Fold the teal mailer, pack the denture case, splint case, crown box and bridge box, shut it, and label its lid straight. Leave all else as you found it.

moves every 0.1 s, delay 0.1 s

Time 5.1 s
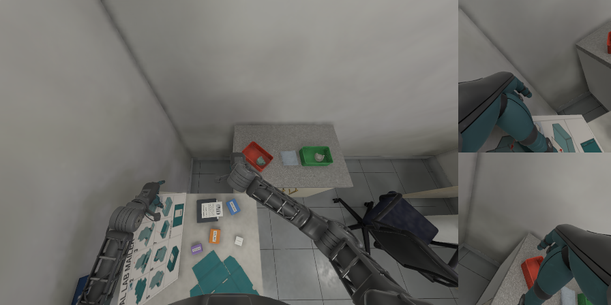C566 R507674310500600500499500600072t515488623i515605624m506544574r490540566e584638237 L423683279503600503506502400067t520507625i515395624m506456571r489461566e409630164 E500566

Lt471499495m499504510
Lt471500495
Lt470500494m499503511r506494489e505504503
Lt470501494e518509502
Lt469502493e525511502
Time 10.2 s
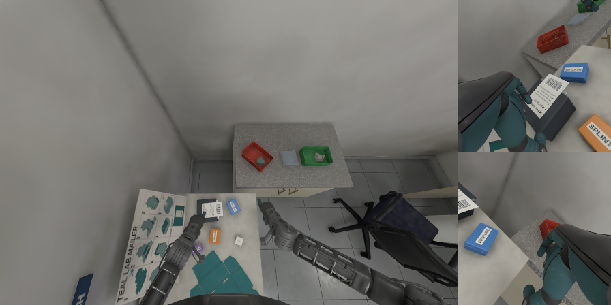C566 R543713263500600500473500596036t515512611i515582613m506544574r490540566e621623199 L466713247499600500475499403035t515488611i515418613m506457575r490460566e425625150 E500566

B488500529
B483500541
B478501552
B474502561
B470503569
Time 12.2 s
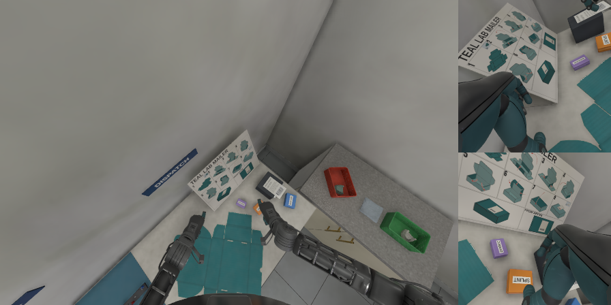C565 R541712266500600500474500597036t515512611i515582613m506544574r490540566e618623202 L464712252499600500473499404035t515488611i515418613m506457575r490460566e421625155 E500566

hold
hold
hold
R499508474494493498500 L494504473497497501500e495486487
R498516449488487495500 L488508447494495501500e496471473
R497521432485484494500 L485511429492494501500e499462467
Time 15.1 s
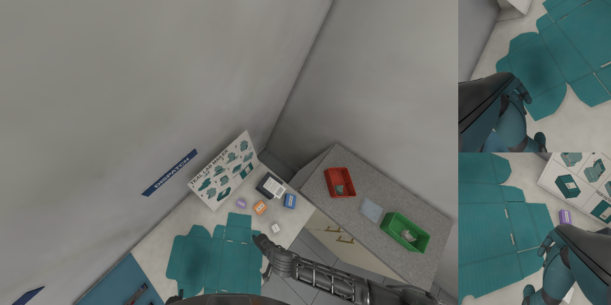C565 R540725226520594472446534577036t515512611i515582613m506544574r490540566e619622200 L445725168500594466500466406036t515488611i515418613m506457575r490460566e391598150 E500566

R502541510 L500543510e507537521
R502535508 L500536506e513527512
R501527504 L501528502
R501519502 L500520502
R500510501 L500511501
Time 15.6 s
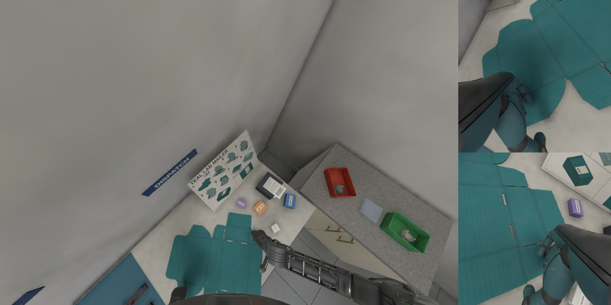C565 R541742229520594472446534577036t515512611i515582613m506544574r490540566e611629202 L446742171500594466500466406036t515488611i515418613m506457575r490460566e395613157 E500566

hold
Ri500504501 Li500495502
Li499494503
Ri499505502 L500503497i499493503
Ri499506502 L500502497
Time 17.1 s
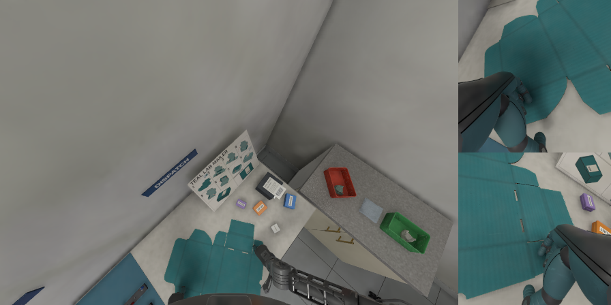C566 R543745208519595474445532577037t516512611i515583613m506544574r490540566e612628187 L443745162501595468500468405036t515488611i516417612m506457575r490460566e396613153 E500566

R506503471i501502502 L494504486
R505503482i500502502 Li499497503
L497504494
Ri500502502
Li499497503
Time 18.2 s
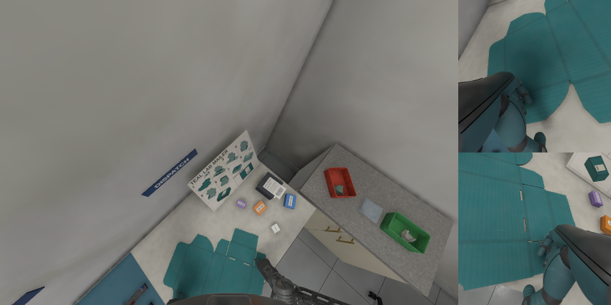C566 R545745194519595473445533577036t515512611i516581613m506544574r490540566e612626181 L441745157501595468500468405035t515488611i515419613m506457575r490460566e396612152 E500566

R504504493
Ri499502502
hold
R504502495 L498502495i499495502
R504492495i500501502 L498493495e491497504
R504480495 L498481495e480491509
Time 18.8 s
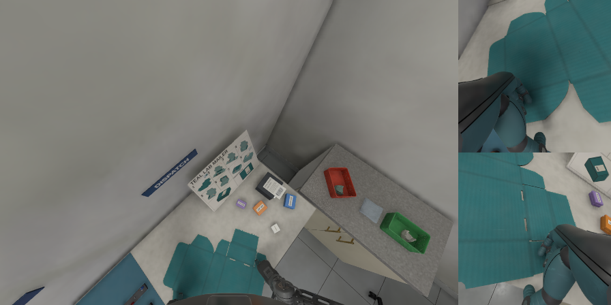C565 R544743196519595474445532577037t515512611i514583613m506544574r490540566e612624184 L440743160501595467500467405036t515488611i515417613m506457575r490460566e396610155 E500566

R501467499i501499499 L499467498i501500500e471485513
R500462501i501498498 L499461500i501504498e470482515
R500474500 L500473499e480488511
R500489500 Le492496505
hold
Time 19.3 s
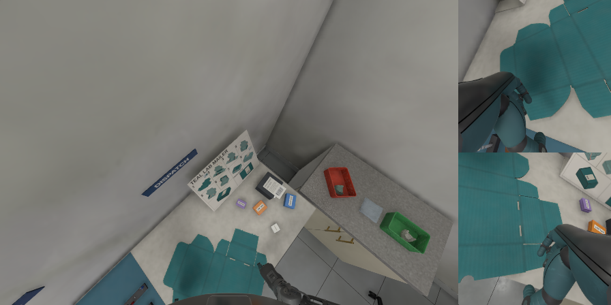C565 R545729195520594472446534577036t516512611i515582613m506544574r490540566e619617184 L440729158500594466500466406036t515488611i515417613m506457575r490460566e384604161 E500566

hold
L500500500
hold
R500501500
R500502500 L500501499
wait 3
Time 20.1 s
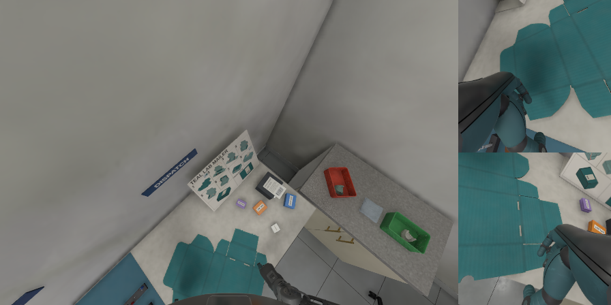C565 R545729195520594472446534577036t515512611i515582613m506544574r490540566e619617184 L440729158500594466500466406036t515488612i515418613m506457575r490460566e384604161 E500566

L500481501e486494512
L500464500e475489522
L498470500e479490519
L499488499
hold
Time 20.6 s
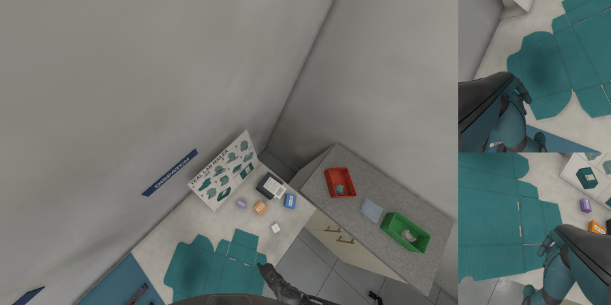C565 R545730195520594472446534577036t515512611i515582613m506544574r490540566e619617184 L440720158500594466500466406036t515488612i515418613m506457575r490460566e377601167 E500566

hold
B499500501
B494505509
B484516523
B473527540
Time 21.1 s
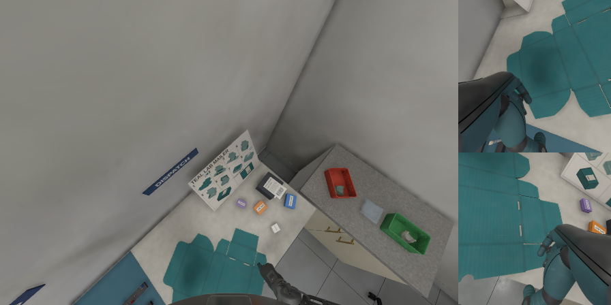C565 R545729195521594473445534576036t515512611i515582613m506544574r490540566e619617184 L440720158501594466501466406036t515488612i515418613m506457575r490460566e377601167 E500566

B464537553
B460543560
B461545560
B467542555
B476535544
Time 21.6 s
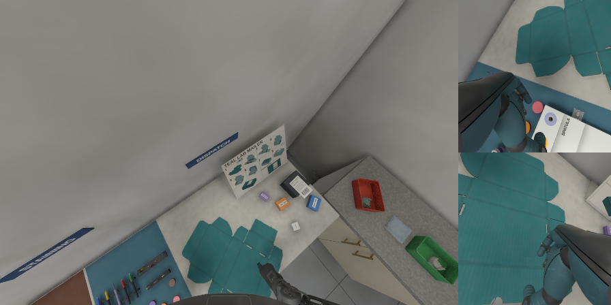C566 R544729190521594473444534575036t515512611i515582613m506544574r490540566e621617181 L440719151501594466503466406036t515488612i515418613m506457575r490460566e379601163 E500566

B485523529
B494510513
L503501501
hold
hold
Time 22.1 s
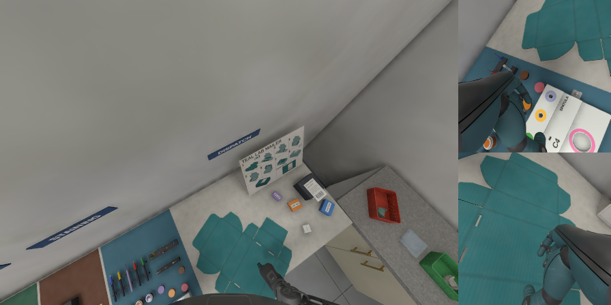C566 R545730192520594472446534577036t515512611i515582613m506544574r490540566e618617180 L439720156500594466500466406036t515488612i515418613m506457575r490460566e376601164 E500566

hold
hold
hold
R497500502501502500500 L501500505500499500500
R483499510504513502500 L507502528500491500500e499510511
R467499519507525503500 L513504555501483500500e501516514
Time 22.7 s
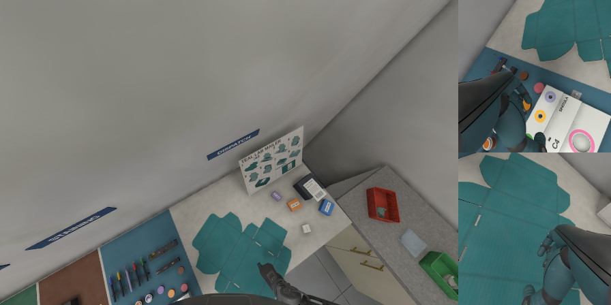C566 R544730192520594472447534578036t515512611i515582613m506544574r490540566e618617180 L439720156500594466500466406036t515488612i515418613m506457575r490460566e376601165 E500566

R457499524509531503500 L516506571501478501500e505519511
R456499525509532503500 L517505571501477501500e511521505
R456499524510532502500 L518505570501477500500e515524504
R456499525510533501500 L518505571501477500500e520526502
R455498524510533499500 L517506571501477501500e527529500
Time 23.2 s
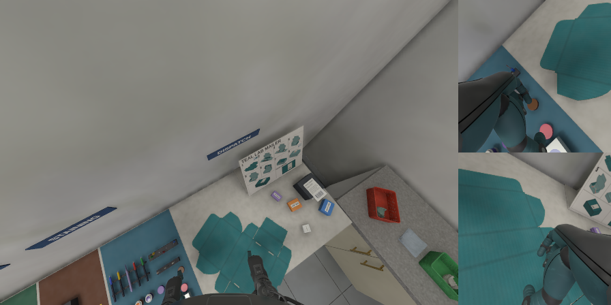C566 R524729204503598481491519598036t515512611i515582613m506544574r490540566e599627168 L447722188512594469533467412036t515488612i515418613m506457575r490460566e379611169 E500566

R456498524510532498500 L517506571501478501500
R455499525510532497500 L518505571501478501500
R457500523509530497500 L517505571501478501500
R472499516506519498500 L518505570501477501500e542537521
R489499506503508499500 L517505566501479500500e541534526
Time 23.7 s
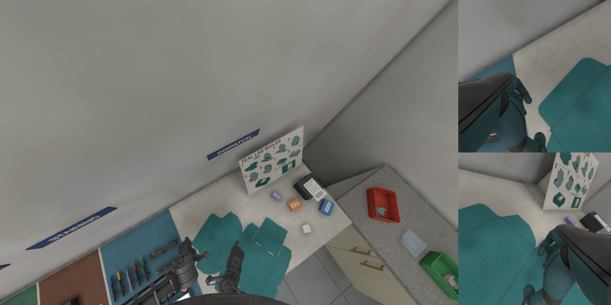C566 R502729216500600498546502589036t515512611i515582613m506544574r490540566e563635163 L457725224521595477565469431036t515488612i515418613m506457575r490460566e396628172 E500566

R501500500501501500500 L513503543500486500500e527521519
hold
hold
hold
hold
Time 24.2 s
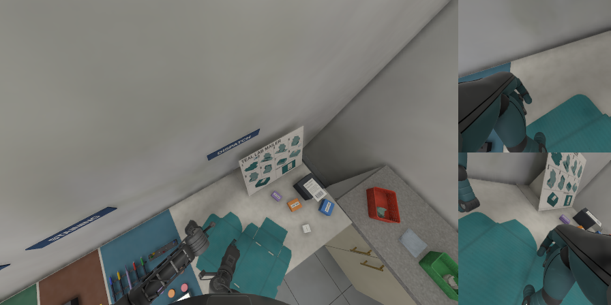C566 R499729218500600500552500586036t515512611i515582613m506544574r490540566e559636164 L462726242525595482578469446036t515488612i515418613m506457575r490460566e408637179 E500566

L500500500
hold
R501499500
hold
hold
hold
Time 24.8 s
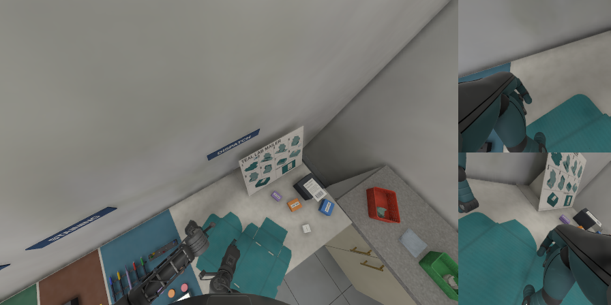C566 R499729218500600500551500586036t515512611i515582613m506544574r490540566e559636164 L462726242525595482578469446036t515488612i515418613m506457575r490460566e408637179 E500566

R499518499 L501516500505500507500
R499534497 L502531500509499512500
R501539498 L504537499508499511500
R501532498500499500500 L502533500505500507500
R499524500 L500527501
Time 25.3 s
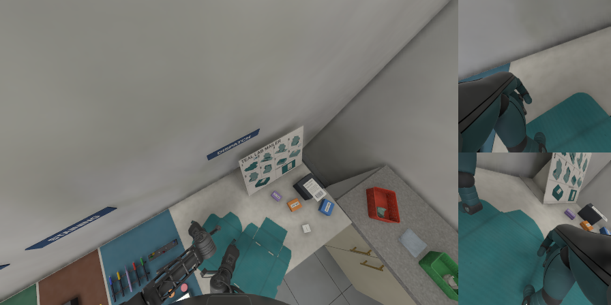C566 R499741217500600500551499586036t515512611i515582613m506544574r490540566e555638168 L462738243513599491582484445036t515488612i515418613m506457575r490460566e415640180 E500566

R500517500 L500522500
R500509500 L499516500
L499512499
L500507500
Rt500500501
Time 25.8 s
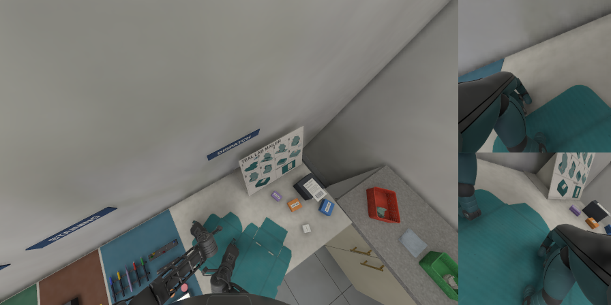C566 R499746217500600500551500586036t515512611i515582612m506544574r490540566e552640172 L462746243511599493582487444035t515488612i515420611m506457575r490460566e420642184 E500566

hold
Li500497503
R501502500i500500501
R502505501 L503501497i500496504
R502509502t501500501 L505499496e498500501
R502509502i500500501 L507499495
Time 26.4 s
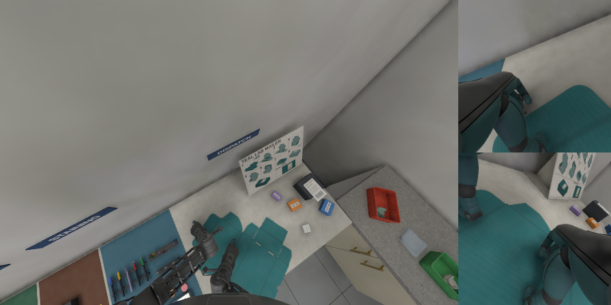C566 R499747217500600500551500586036t514512611i515582612m506544574r490540566e552640172 L462746243511599493582487444036t515488611i515418612m506457575r490460566e421642184 E500566

Rt502500502 L508500495i500499502
Ri500500502 L509501494
Rt503501502 L508502494i500502501
L508502494
Rt504501502 L508502494i500503500
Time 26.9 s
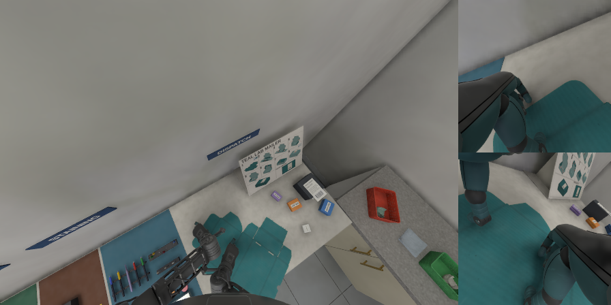C566 R499747217500600500551500586036t513511611i515581612m506544574r490540566e552640173 L465745241511599493582487444037t515488611i515415614m506457575r490460566e422642183 E500566

L506502495i500504500
Ri500501503
Rt505502502 Li501505500
Li501506500
L502501497498500498500
Rt506502503 L503498497496500494500i501507500
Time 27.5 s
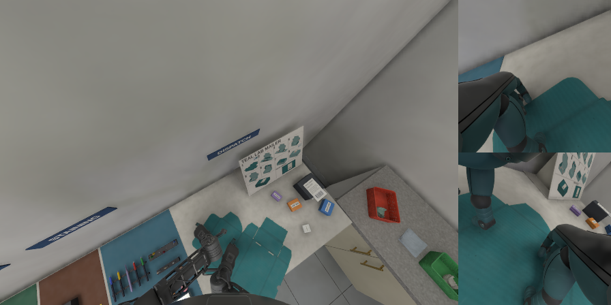C566 R499746218500600500551500586036t513511611i515581612m506544574r490540566e552640173 L467745240511599493582487444037t515488611i515415613m506457575r490460566e423643183 E500566

Ri501502503 L503496496493500490500
Rt506503503 L503494496491500487500i501508499
Rt507503502 L502494497490500487500i501509498
R502510501 L501494498490500487500i501511498
Rt507504501i501503502 L501494498491500486500i500513498
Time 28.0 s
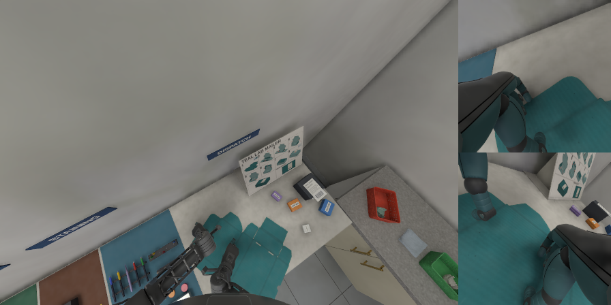C566 R499746218500600500551500586036t514511612i515581613m506544574r490540566e552640172 L467743240527595481578468447038t515488611i516413613m506457575r490460566e417641182 E500566

Ri500504502 L502493498491500486500i500514498
L502493497491500487500
Rt507504502 L503494497493500489500i501515497e487497505
L505495495495500492500i501516497
Ri501504503 L506495495i501516497
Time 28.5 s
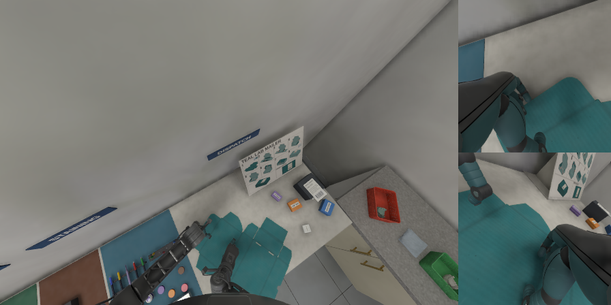C566 R499747217500600500551500586035t516512611i515581612m506544574r490540566e552640172 L466740240544585471570447452038t515488611i515414612m506457575r490460566e409639184 E500566

L507495494i501516498
Rt504503502 L507495493i502517498
Rt502502501 L508495493
Ri501505502 L509494492i502517498
Rt501502501 L510494492
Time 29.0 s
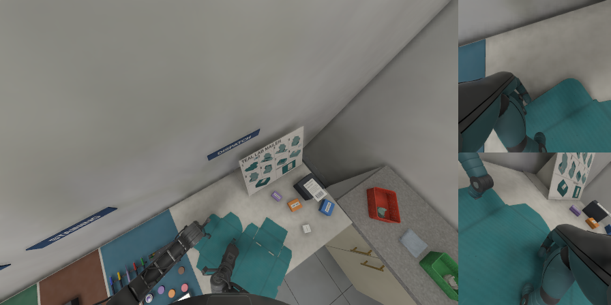C566 R500748219500600501552500586034t518513611i515581612m506544574r490540566e553641173 L467738242545584470569446452036t515488612i515417612m506457575r490460566e408640186 E500566

L510493492
Rt500501501i501505503 L511494491
hold
hold
Li501510499
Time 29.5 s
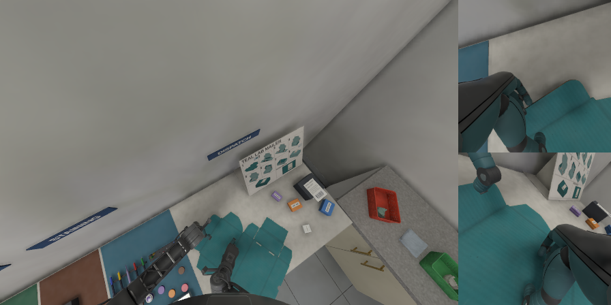C566 R499748219500600501552499586035t515513611i515583612m506544574r490540566e552641174 L468735241545584470569446452033t515488612i516423611m506457575r490460566e408639184 E500566

Li501508500
Rt502501501i501502503 Li501506501
L510500493i500504502
L515495489500501502500i500503502
L522489484503501506500i500503502
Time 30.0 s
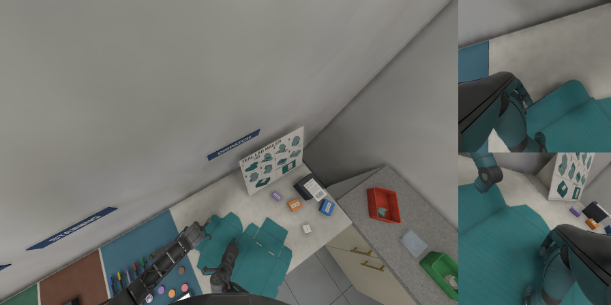C566 R499748219500600502552498586036t515513610i515583612m506544574r490540566e552641174 L468735241544584470569446452034t515488611i515423612m506457575r490460566e408639184 E500566

Ri501501503 L528490479503500505500i501504501
L530496478501500502500
L531503478i501505501
L530509479i500500503e515504497
L526513482i499493504e514505499
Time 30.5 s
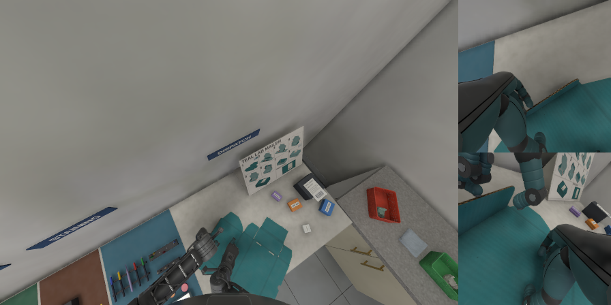C566 R500748219500600502552498586036t515513610i515583612m506544574r490540566e552641174 L479731233538589474573454450029t515488611i517430610m506457575r490460566e415639179 E500566

L521516486i499488505e514504501
Ri500500503 L516519489i498487504
L512518491i499491502
L502504498t499500500i499493501
L492488505i499494500
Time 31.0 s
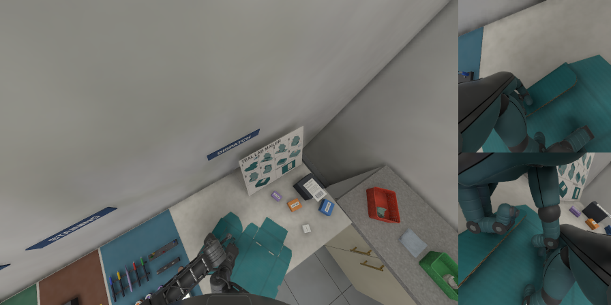C566 R499747218500600502551498586036t515512611i516583613m506544574r490540566e552640173 L486737226539588474573453450035t515487611i515419614m506457575r490460566e421640177 E500566

Rt501502501i500500503 L482481512t500501500
Ri500500503 L478484515t501501500
L476487516
R503507499t500501501 L475486516i501502499
R503496498 L479475514i501504499e479494502
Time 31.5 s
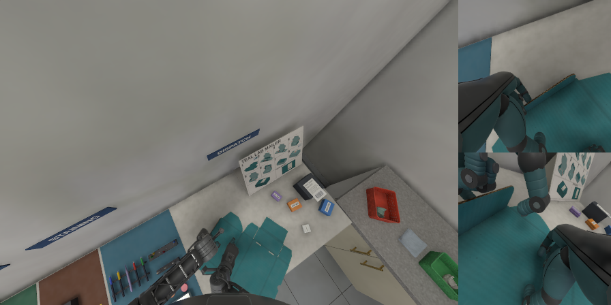C566 R499747218500600502551498586035t515512611i515582613m506544574r490540566e551640173 L477730233539588473573453450038t515488611i514414614m506457575r490460566e414638177 E500566

R503482498t500502501i499500503 L485465510e480493499
R501470499t499500500i499500500e516494485 L492473505
R500467500t500499500i500500498 Li500501500
R500479500i500500497
Rt500499500
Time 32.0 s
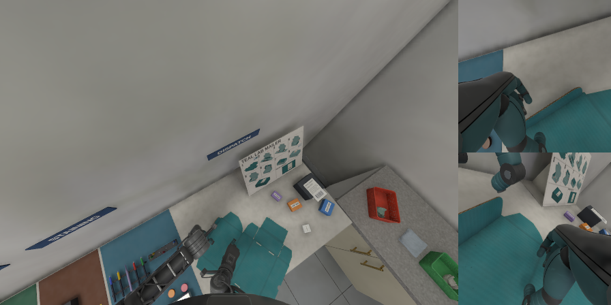C566 R499735218500600500551500586035t515513612i515582614m506544574r490540566e557638168 L471719236539588473573453450036t515488612i515418613m506457575r490460566e407636177 E500566

hold
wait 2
L500500500
B501497502
B506489507
B513478514
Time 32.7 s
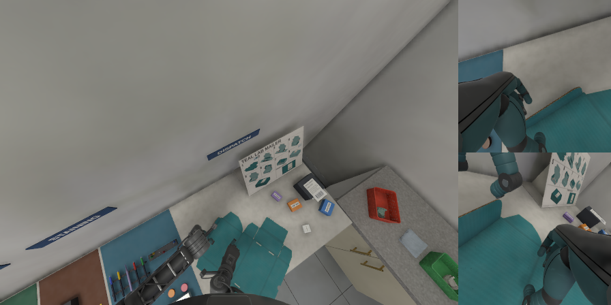C566 R499735218500600500550500586035t515512612i515582613m506544574r490540566e558637167 L471719236539588473573453451036t515488612i515418613m506457575r490460566e407636177 E500566

R503500502 B520466521
B524456528
B528448533
B529442537
B529439538
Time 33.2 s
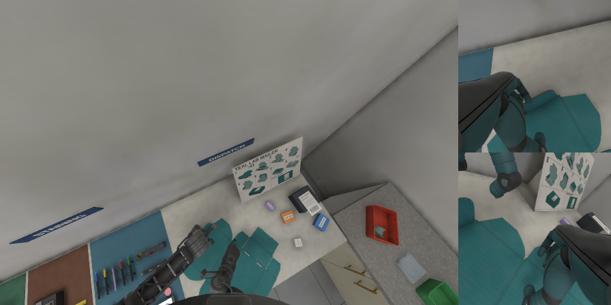C566 R510736220500600500547500588035t515512612i515582613m506544574r490540566e567639169 L481721238540588475575453453036t515488612i515418613m506457575r490460566e416638176 E500566

B527439538
B524442536
B520447532
B516455527
B511466520
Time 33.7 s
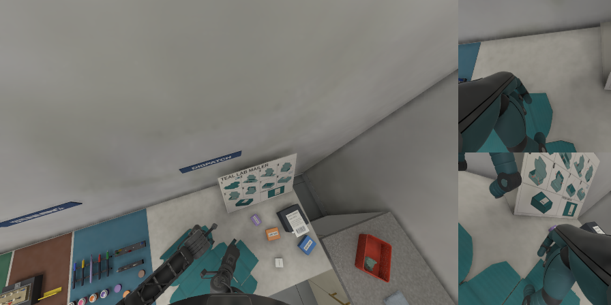C566 R516735219500600500547499588035t515512612i515582613m506544574r490540566e574638169 L487719236540588475575453454036t515488612i515418613m506457575r490460566e423636174 E500566

B506479513
hold
hold
hold
hold
